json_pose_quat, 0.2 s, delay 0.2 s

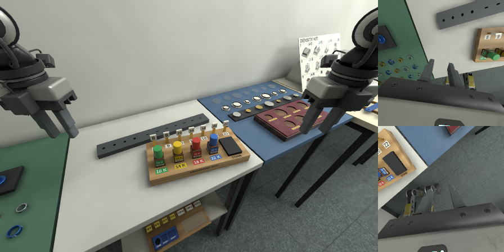R 400 -322 1002, 0 0 -100, 0 -100 0, 40. L 400 276 1009, 0 -1 -100, -4 -100 1, 34. Base. Camera 125 -3 1240, 78 -3 -63, -4 -100 0
{"right": {"position": [0.400, -0.322, 1.002], "rotation": [0.001, 1.000, 0.002, 0.001], "gripper": 0.040}, "left": {"position": [0.400, 0.276, 1.009], "rotation": [0.003, 1.000, -0.019, 0.002], "gripper": 0.034}, "base": [0.000, 0.000, 0.000]}

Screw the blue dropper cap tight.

{"left": {"position": [0.400, 0.279, 1.002], "rotation": [0.001, 1.000, 0.000, 0.002]}}
